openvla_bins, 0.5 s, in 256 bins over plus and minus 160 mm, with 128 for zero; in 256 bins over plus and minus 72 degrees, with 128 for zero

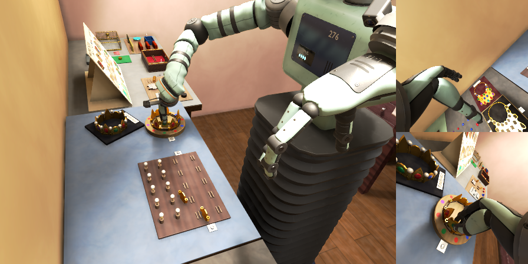R -125 -46 1004, -3 82 57, -24 -56 79, 0, tips 13 31 105, 20 46 105, 5 43 105. L 117 23 292, -6 79 61, 94 -17 31, 81, tips 13 10 103, 18 -89 104, 3 -90 105. Base. Camera 651, 6 -79 -61

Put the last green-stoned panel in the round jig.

127 133 137 127 129 128 0 128 128 128 128 128 128 128 128 128 128 128 128 128 128 128 255 128 128 128 128 128 128 128 128 128 128 128 128
